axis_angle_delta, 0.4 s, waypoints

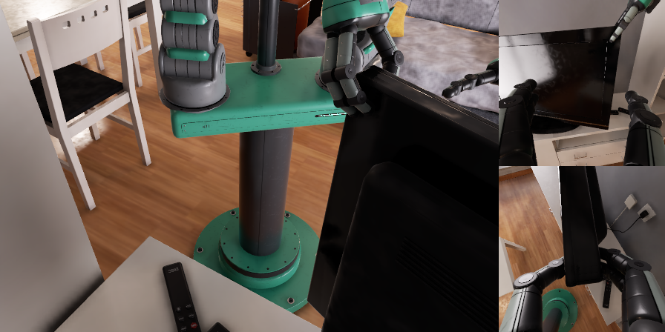R 602 -19 550, 55 16 -82, 41 -91 10, 29, tips 0 -22 144, 12 24 146, -12 24 146. L 526 247 468, 66 -75 -7, -75 -65 -10, 126, tips 0 75 145, 12 -74 147, -12 -74 147. Camera 1010 -260 832, -73 15 -67, 18 98 2

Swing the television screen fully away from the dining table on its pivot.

right position: -0.8 3.1 -0.1; rotation: -0.03 0.03 -1.00 4.5; gripper: 1.4; thumb: 0.0 0.9 -0.2; index: 0.0 -0.8 -0.2; middle: 0.0 -0.8 -0.2
left position: 0.0 0.0 0.0
